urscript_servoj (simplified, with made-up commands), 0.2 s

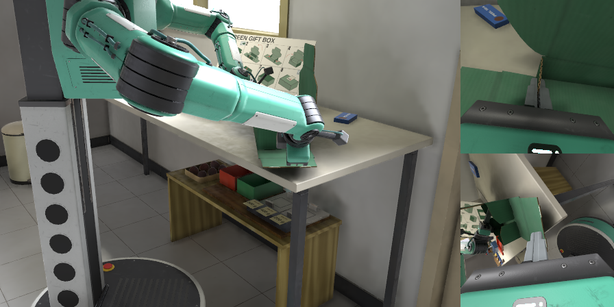R joints 79 63 -103 107 -54 41 -161, 523 -200 79, 2 75 -67, 0 -67 -75, 0. L joints 73 54 -112 126 -1 -66 107, 553 216 48, 81 -7 -58, -3 -100 9, 2. Torso joints 632. Base. Camera 384 -1278 483, -1 94 -35, 100 1 0
right: servoj([1.3745, 1.0917, -1.7911, 1.8689, -0.9391, 0.7144, -2.8187])
right: rq_move(255)
left: servoj([1.2810, 0.9477, -1.9619, 2.2070, -0.0160, -1.1509, 1.8594])
left: rq_move(250)
set_torso([0.632])
set_base([0.000, 0.000, 0.0000])

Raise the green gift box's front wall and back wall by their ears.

right: servoj([1.2684, 1.0811, -1.7648, 1.7929, -0.8660, 0.7097, -2.9735])
left: servoj([1.2409, 0.9553, -1.9560, 2.1927, -0.0985, -1.1431, 1.9203])
left: rq_move(255)
set_base([0.000, 0.000, -0.0003])
